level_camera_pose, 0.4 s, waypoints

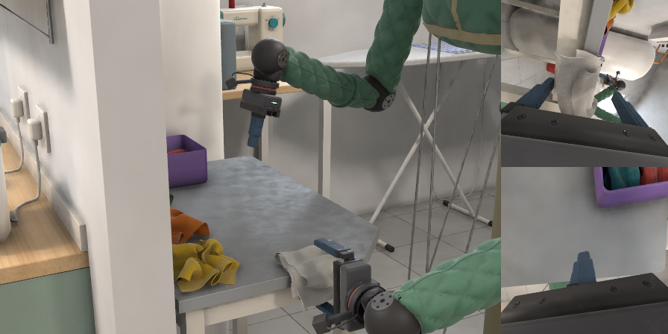R -1 458 1687, -21 97 -12, -51 0 86, 0. L 120 566 1171, -43 6 90, -3 -100 6, 108. Base. Camera 560, 0 30 96, 100 2 0
R500615672479597488449500586000 L530641543457506590497400506108 B500500500

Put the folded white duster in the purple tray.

R500615672479597487449500586000 L529641546456504590498400503108
